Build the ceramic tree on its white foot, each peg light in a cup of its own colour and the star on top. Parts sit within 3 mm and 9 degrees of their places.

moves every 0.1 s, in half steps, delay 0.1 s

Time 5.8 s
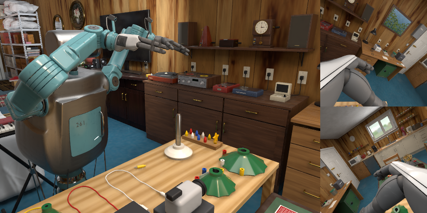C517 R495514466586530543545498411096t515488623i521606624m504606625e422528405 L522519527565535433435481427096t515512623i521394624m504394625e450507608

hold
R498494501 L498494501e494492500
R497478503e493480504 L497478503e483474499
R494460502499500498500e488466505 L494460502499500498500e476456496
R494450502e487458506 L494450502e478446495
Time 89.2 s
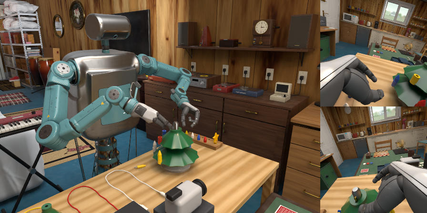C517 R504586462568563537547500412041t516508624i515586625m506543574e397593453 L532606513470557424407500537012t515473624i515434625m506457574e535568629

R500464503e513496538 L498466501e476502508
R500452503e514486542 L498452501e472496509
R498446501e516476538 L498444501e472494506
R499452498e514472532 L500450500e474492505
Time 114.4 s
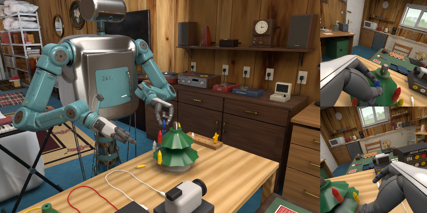C517 R470593449575557533540500408041t516508624i515586625m506543574e359586483 L503591481496558418400501506003t515467624i516442626m507456563e507585586

L500504500
L500508500
L500510500
L500510500
L500510500
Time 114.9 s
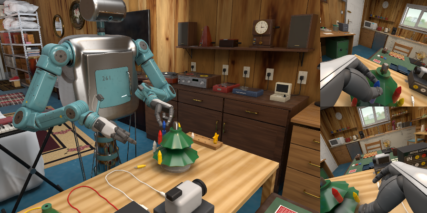C517 R470593449575557533540500408041t516508624i515586625m506543574e359586483 L503593481496557418400501506003t515467624i516443626m507456563e507585586

L500510500
L500510500
L500510500
L500508500
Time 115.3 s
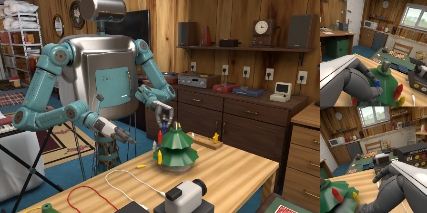C517 R470593449575557533540500408041t516508624i515586625m506543574e359586483 L503594481496557418400501506003t515467624i516443626m507456563e506586587

L500508500
hold
hold
hold
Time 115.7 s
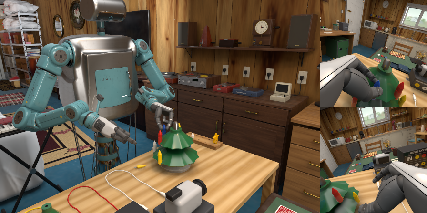C517 R470593449575557533540500408041t516508624i515586625m506543574e359586483 L503596481496558418400501506003t515467624i516443626m507456563e506586587

Rt500504500i500495500 Lt501493498i501507498
Lt500501500i500501500
Rt500504500i500495500 Li500499500
Rt500504500i500495500 Lt500502500i500499500
Ri500495500 Lt500502500i500498500
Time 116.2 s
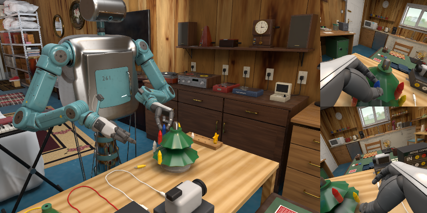C517 R470593449575557533540500408036t516511624i515581625m506543574e359586483 L503596481496557418400501506005t515468624i516441626m507456563e506586587

Rt500503500 Lt500502500i500497500
Rt500504500 Lt500505500i499493499m500500503
Rt500505499i500494499m500500499 Lt500503500m500501504
Rt500501500i499500500m500500501 Lt500501500m500502506
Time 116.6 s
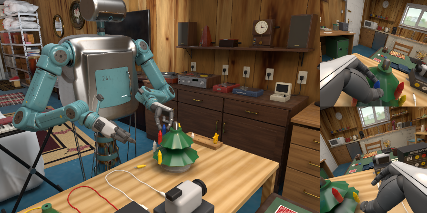C517 R470593449575557533540500408030t515515624i515576626m506543574e359586483 L503596481496558418400501506009t515471624i516438626m507456564e506586587

Rt499500500i500501500m500500501 Lm499500507
R498502497500502500500m500500501 L499496506
R492502493500508500500 L502488516
R484504489500516500500 L507482532500502500500m500500502
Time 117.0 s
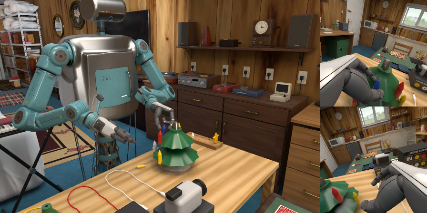C517 R470593449575557533540500408027t515517624i515576625m506543575e359587483 L503596481496557418400501506012t515473624i515433625m506457570e506586588

R477508483500526500500 L513474548500504500500m500500502e530488543
R471510475500532500500 L532480559498510501500e546474568
R467510473501536502500 L561494564500518500500e562454598
R467510473501538502500 L579506568501524502500e567434615
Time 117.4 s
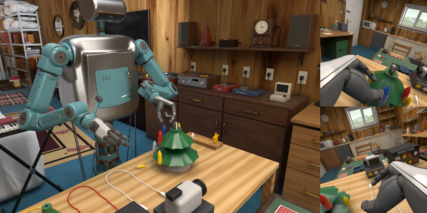C517 R465595444580557519523500403028t515517624i515576625m506543575e359590492 L506591491493557418400501510013t515473624i515433625m506457573e512583597

R468512471498538501500 L586508568501528502500e563418616
R468512471498538501500 L581508564498526501500e549412604
R467512473501538502500e524512545 L574508557498522501500
R465512471501540502500e513506523 L558506546500518500500
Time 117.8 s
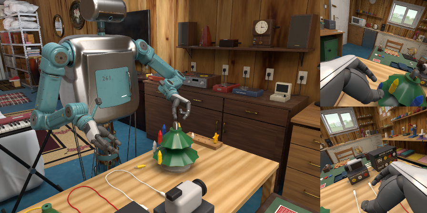C517 R458597437582558496496500400028t515517624i515576625m506543575e365595505 L523593505477557421404500528013t515473624i515433625m506457573e525567621

R467512470498538501500e508504511 L540504530500514500500
R470510470498538501500e509502506 L522502516500508500500
R470510470500538500500e512502499
R470510470500538500500e511502492 L501500502
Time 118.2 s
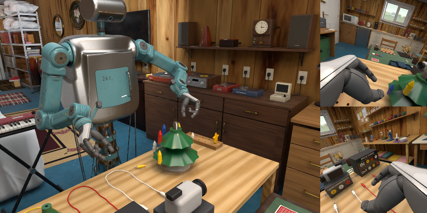C517 R451600430577558474467500405028t515517624i515576625m506543575e366596508 L532594512469557424407500538013t515473624i515433625m506457573e528557630

R470512470501538502500e511500484
R470512470501538502500e513500478
R470510470501538502500e521502481
R470510470501538502500e521502479
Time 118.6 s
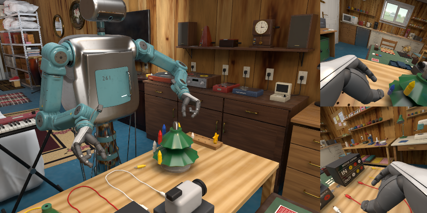C517 R445602424568559456445501416028t515517624i515576625m506543575e369596505 L532594512469557424407500538013t515473624i515433625m506457573e528556630

R470510470500538500500e526500478
R469510469498538501500e525500471
R471510469501538502500e532500473
R471510469501538502500e535498473
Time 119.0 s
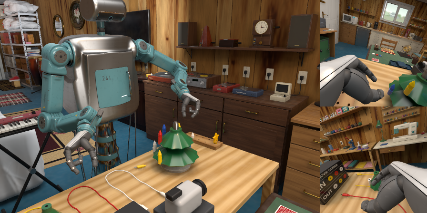C517 R437604417553559439424501435028t515517624i515576625m506543575e374596501 L532594512469557424407500538013t515473624i515433625m506457573e528556630

R471512469501538502500e533494467
R471512469500538500500e537494469
R470510467500538500500e545496476
R470510467501538502500e549494478
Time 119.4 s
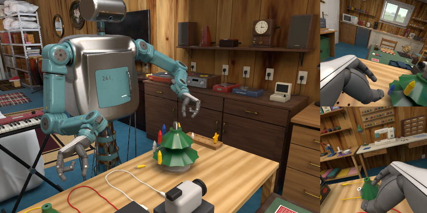C517 R429607408530559425407500463028t515517624i515576625m506543575e381595494 L532594512469557424407500538013t515473624i515433625m506457573e528556630

R473510468501538502500e549490475
R473510468500536500500
R477510473502532499500
R480508477502526499500
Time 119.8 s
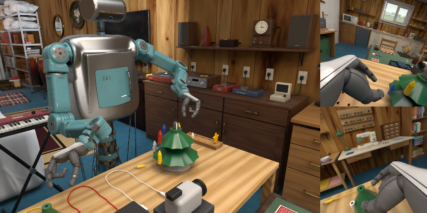C517 R423608402511560420401500487028t515517624i515576625m506543575e391593489 L532594512469557424407500538013t515473624i515433625m506457573e528556630

R488504484500518500500
R493502490500510500500
hold
hold
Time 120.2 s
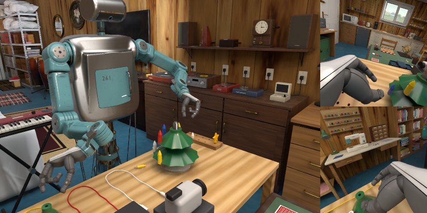C517 R419610397497560420400500504028t515517624i515576625m506543575e396591486 L532594512469557424407500538013t515473624i515433625m506457573e528556630

hold
R498508491
R497516482
R495522474
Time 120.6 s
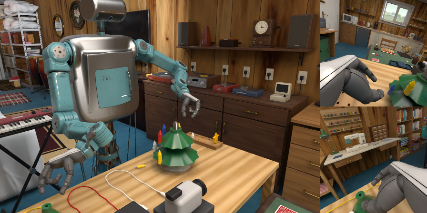C517 R418611396497560420400500504028t515517624i515576625m506543575e397591485 L532594513469557424407500538013t515473624i515433625m506457573e528556630

R497524470
R498522471
R497518477
R498512481
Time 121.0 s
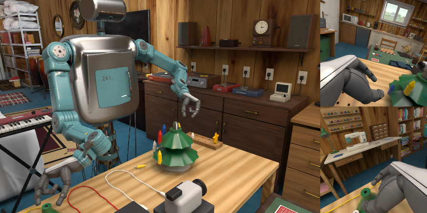C517 R418616390497560420400500504028t515517624i515576625m506543575e398589482 L532594512469557424407500538013t515473624i515433625m506457573e528556630

R499510486
R500506493501500502500
hold
hold
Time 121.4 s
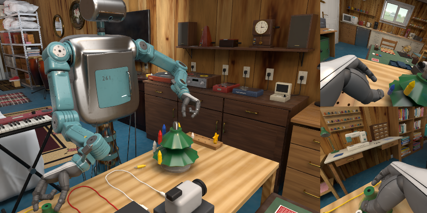C517 R418618388496561420400500505028t515517624i515576625m506543575e399588480 L532594512469557424407500538013t515473624i515433625m506457573e528556630

Rt501503500i500497500
Rt501505500i500495500
Rt500505500
Rt500505500i500495500
Rt500504500i500495500
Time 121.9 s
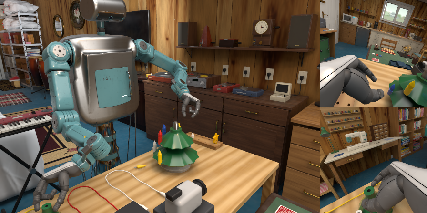C517 R418618388496561420400500504021t515521624i515572625m506543575e399588480 L532594512469557424407500538013t515473624i515433625m506457573e528556630

Rt500504500i500495500
Rt500504500i500495500
Rt500504500i500495500
Rt500504500i500495500
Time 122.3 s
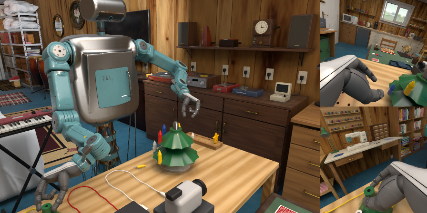C517 R418618388496561420400500504014t515526624i516566626m506543575e399588480 L532594512469557424407500538013t515473624i515433625m506457573e528556630

Rt499500500i500495500
Rt500501500i500499500
Rt501509498i501492498m500500498
Rt501517495i502485494m500500497
Rt502522493i503480492m500500497
Rm500500497
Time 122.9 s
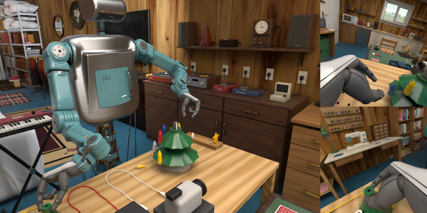C517 R418618388496561421400500504010t515528624i516562625m506543573e399588480 L532594512469557424407500538013t515473624i515433625m506457573e528556630

Ri504480493m500500497
Rm500500497
Ri503480493m500500497
hold
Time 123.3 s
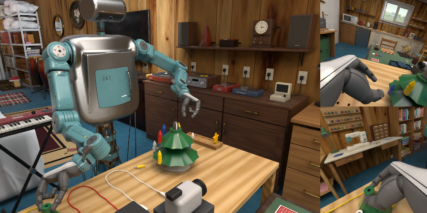C517 R418618388496561421400500504009t515529624i517562625m506544569e399588480 L532594512469557424407500538013t515473624i515433625m506457573e528556630

R500498500m500500497
R500484500
R501468502500498500500m500500497
R507458512500490500500
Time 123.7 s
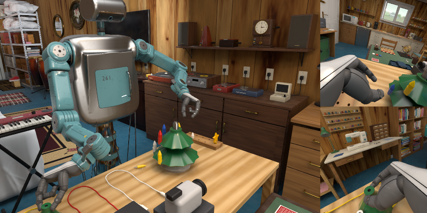C517 R418617388496561421400500504009t515529624i516562626m506544566e399588480 L532594512469557424407500538013t515473624i515433625m506457573e528556630

R515454524500482500500t503520494m500501498
R524458532500472500500e461518522
R531464537500464500500
R533468540500462500500
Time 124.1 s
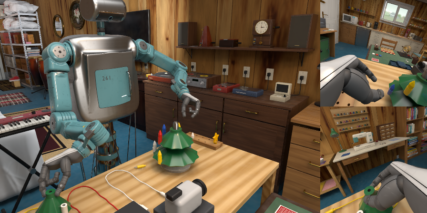C517 R421607392507561421400500491009t515529624i516562626m506545564e394591483 L532594512469557424407500538013t515473624i515433625m506457573e528556630

R533470540500462500500
R533470540498460501500
R533470540500460500500
R535470539500462500500e456500508
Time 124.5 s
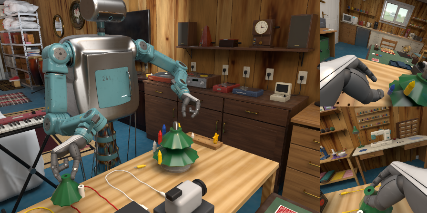C517 R429601401529561426407500463009t515529624i516562626m506545564e385594489 L532594512469557424407500538013t515473624i515433625m506457573e528556630

R536470538500462500500
R536470538500460500500
R536470538500460500500
R538470537499462498500
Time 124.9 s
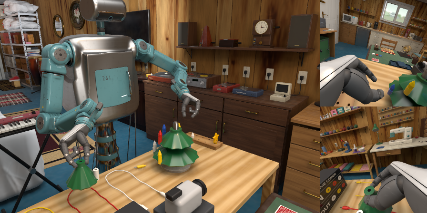C517 R438594410549561438422499438009t515529624i516562626m506545564e376594490 L532594512469557424407500538013t515473624i515433625m506457573e528556630

R539472535499462498500e472492486
R542472536500462500500e473490481
R542472536500460500500
R545472536502460499500
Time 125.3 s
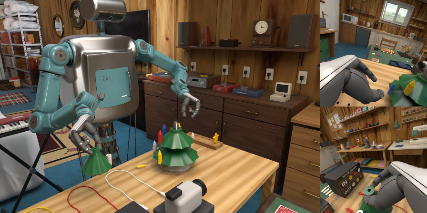C517 R446589417563561451440499420009t515529624i516562626m506545564e370592488 L532594512469557424407500538013t515473624i515433625m506457573e528556630

R547472535502460499500
R548472534500462500500t504520494m500500499
R548472534500462500500e495482464
R551472534500460500500
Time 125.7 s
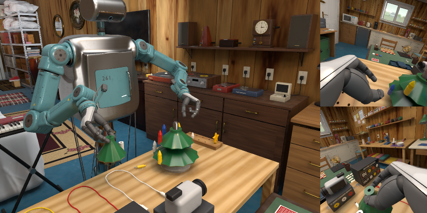C517 R456583426574561472465500406009t515529624i516562626m506545564e368590483 L532594512469557424407500538013t515473624i515433625m506457573e528556630

R551472534500460500500
R553472533500462500500
R554474535502462499500
R554474535502460499500
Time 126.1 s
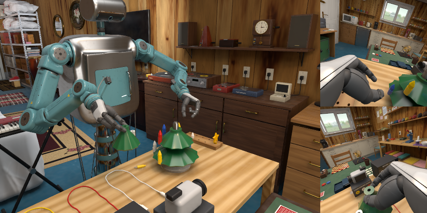C517 R469576435579561497497499400009t516529624i516562626m506545563e370586475 L532594512469557424407500538013t515473624i515433625m506457573e528556630

R553474533500460500500
R551476531500460500500e521474459
R551478531502462499500e525472461
R551480531500462500500
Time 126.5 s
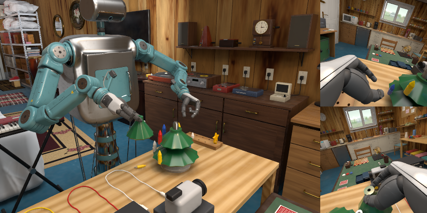C517 R481571444576561521526500404009t516529624i516562626m506545563e375581467 L532594512469557424407500538013t515473624i515433625m506457573e528556630

R551480531500460500500
R550482530502460499500
R550484530502462499500
R549486528499462498500
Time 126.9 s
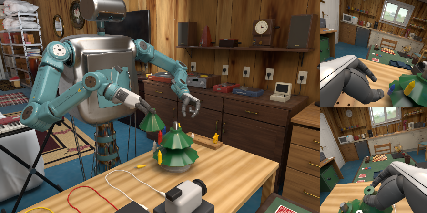C517 R491567451567561542553500415009t516529624i516562626m506545563e383575460 L532594512469557424407500538013t515473624i515433625m506457573e528556630

R549488528499462498500
R548492527500462500500
R548496527500462500500
R548496527500460500500
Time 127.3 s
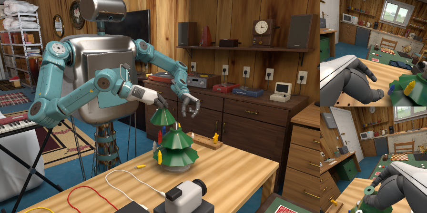C517 R501565458553561559575500434009t516529624i516562626m506545563e393570456 L532594512469557424407500538013t515473624i515433625m506457573e528556630

R545498526500462500500
R543502523500466500500
R536506521500470500500
R525510516500478500500
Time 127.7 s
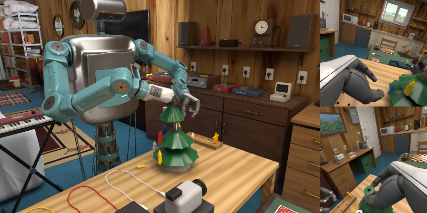C517 R511565464534561572590500457009t516529624i516562626m506545563e407565456 L532594512469557424407500538013t515473624i515433625m506457573e528556630

R514512509500488500500
R505508504
R500504500 L500500500
R500502500500500500500
